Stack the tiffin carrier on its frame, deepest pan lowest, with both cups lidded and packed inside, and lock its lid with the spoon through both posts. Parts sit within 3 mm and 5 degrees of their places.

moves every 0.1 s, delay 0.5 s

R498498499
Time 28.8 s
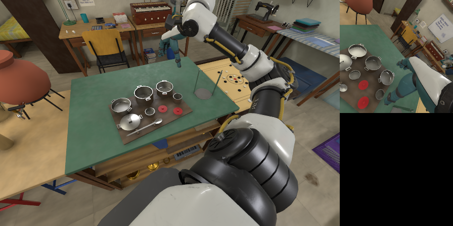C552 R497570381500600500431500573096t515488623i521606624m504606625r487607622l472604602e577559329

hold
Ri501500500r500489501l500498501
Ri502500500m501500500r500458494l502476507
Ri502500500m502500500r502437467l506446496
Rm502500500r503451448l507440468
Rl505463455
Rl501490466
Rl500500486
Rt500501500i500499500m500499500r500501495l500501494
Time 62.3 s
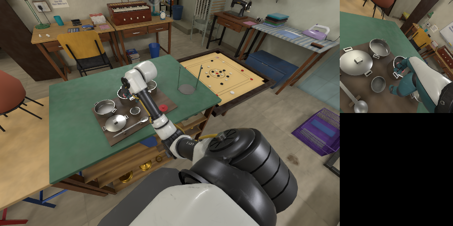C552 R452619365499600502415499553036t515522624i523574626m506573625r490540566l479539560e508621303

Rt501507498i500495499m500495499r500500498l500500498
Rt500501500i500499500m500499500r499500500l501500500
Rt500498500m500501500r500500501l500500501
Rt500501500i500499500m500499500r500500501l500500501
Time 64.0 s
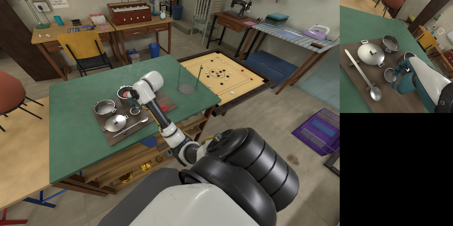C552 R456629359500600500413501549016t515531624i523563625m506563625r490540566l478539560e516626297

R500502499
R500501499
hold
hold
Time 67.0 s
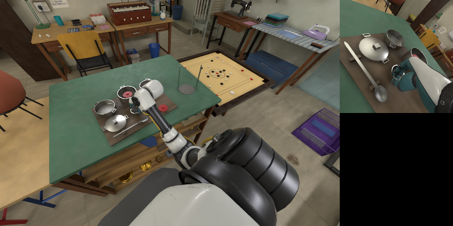C552 R456635359500600500413500549000t516540624i523555624m507553625r490541557l479540552e517627294

R509485543500514501500t501520492i499492497m499489494
R512495552501516501500m499488493
R512498554502517501500t501522491
R512500555502518502500t501522490i498491497m496487493
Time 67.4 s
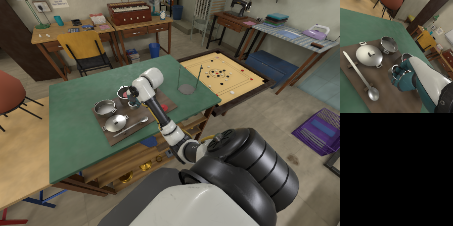C552 R456619362500600501414500551000t516540624i523555624m507553625r490542556l478542551e513623303

R511499555502518502500
R511500554502517501500
R510500549502515501500
R508504537502512501500
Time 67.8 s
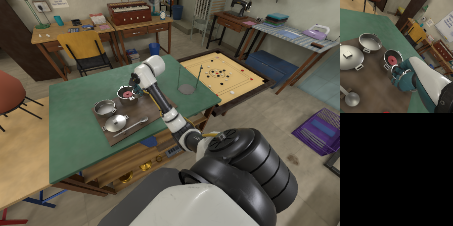C552 R460616380499600501426499567000t516540624i524555624m509552625r490543556l478542551e516616314

R506508524502508501500
R503507511502504500500
Ri499492496m496486492
hold
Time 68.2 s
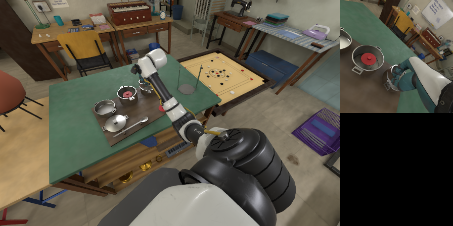C552 R464617401498600502442497582000t516540624i523555625m509552625r490543556l478542551e515609321

hold
hold
hold
hold
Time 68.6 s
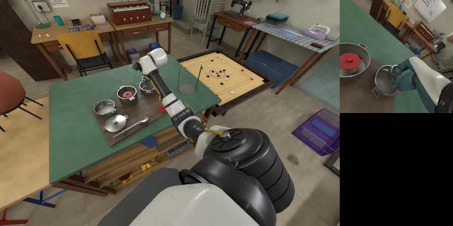C552 R466619408497600504448495586000t516540624i523555625m508552625r490543556l478542551e514607323

hold
R499515497
R498531495
R498540495i498493497m498485491
R499533497
R500522498
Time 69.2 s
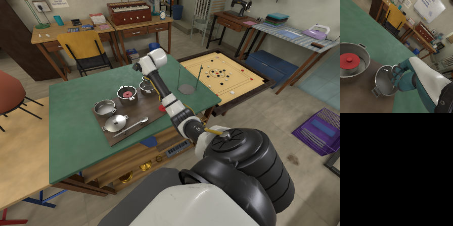C552 R466619408497600504448495585000t516540624i524555624m507553625r490543556l478542551e514608323

R500512499i499492497m500486492
R500504499
hold
hold
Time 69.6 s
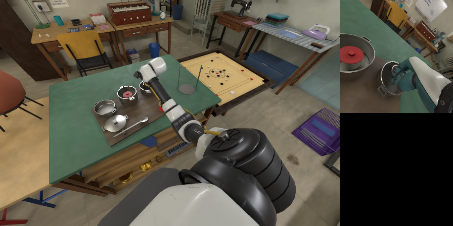C552 R465632407497600504448495585000t515540624i523555624m505552625r490543556l478542551e515612318

Rt497503498i500505500m500502499
Rt496492499m501505500
Rt497493499i499505500m501505500
Rt498491499i500505500m501505499
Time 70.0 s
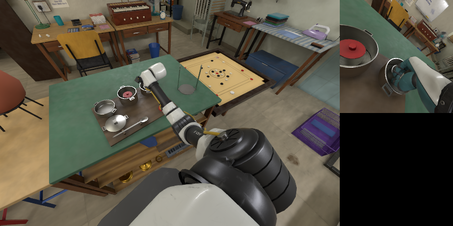C552 R465636407497600505448495585000t516540624i523555625m508552625r490543556l478542551e515613317

Rt499497501i500503500m499505500
Rt499500502i499500501m498503501
Rt501505502m498500501
Rt500502501i499498500m498499501
Rm498500500
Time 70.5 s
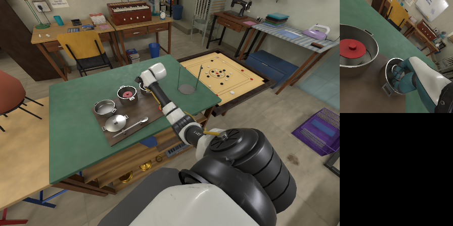C552 R465636407497600504448495585010t513534622i523561625m509557624r490543556l478542551e515613317

Ri499499500
hold
Rm499500500
hold
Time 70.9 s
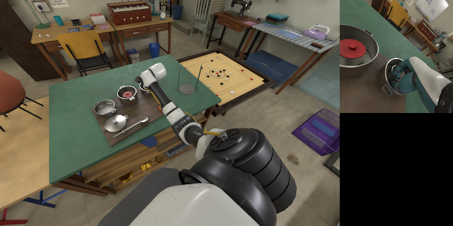C552 R465636407497600504448495585012t513534624i522562625m507560625r490543556l478542551e515613317

R500492499
R500481499
R500470499
R500467498
R500473498500500499500
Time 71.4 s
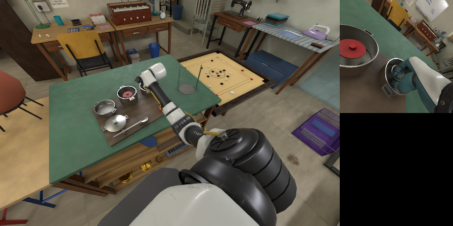C552 R465636407497600504448495585012t512534624i521561625m504561625r490543556l478542551e515613317

R500484498
hold
hold
hold
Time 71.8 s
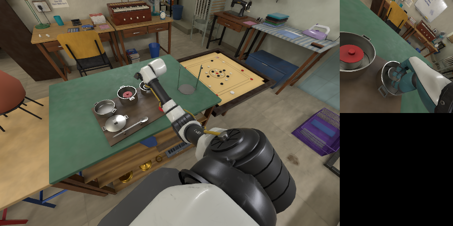C552 R465627407497600505448495585012t512534624i521561625m504561625r490543556l478542551e515611320

Rt501499500i501500500m501501500r500500503l500500503
Rt502499500i502501500r500499504l500499504
Rt502487500i502513500m501512500r500498507l501497506
Rt502480500i501520500m501522500r500499504l501499503
Rt501469500i501531500m501527501r500501503
Rt501467499i500531500m501529501r500500502l500500502
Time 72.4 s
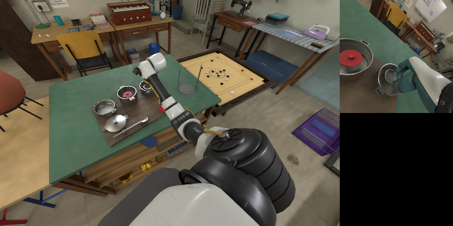C552 R465624407498600504448495585012t512534624i521561625m504561625r490543556l478542551e514610321

Ri500521499m501522501r500500502
Rm500515499
Rt500495499i500503499r500499501l500500501
Rr500499501
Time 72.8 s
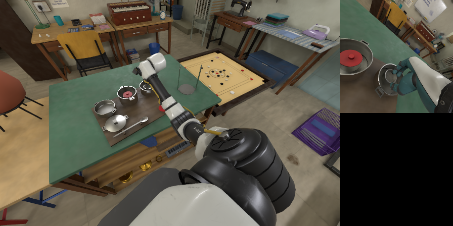C552 R465624407498600504448495585044t515519625i523577626m506578625r490541562l478540556e514610321

R502497495500501500500t499511501i501491500m500489500r500499501l501499501
R506496489500502500500
R515496478499505500500t500514501i500489500m500489500
R525499465499508500500t500511500i500491500m500489500
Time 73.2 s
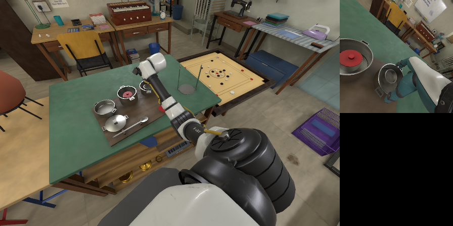C552 R465624407498600504448495585096t516490624i523601626m506605626r490541565l478540558e514610321

R532501454498510499500t500510500i500490500m500488500
R535503448498510499500t500510500i500490500m500488500
R536503448497511499500t500510500i500490500m500488500
R535504449497511499500t500509500i500489500m500488500
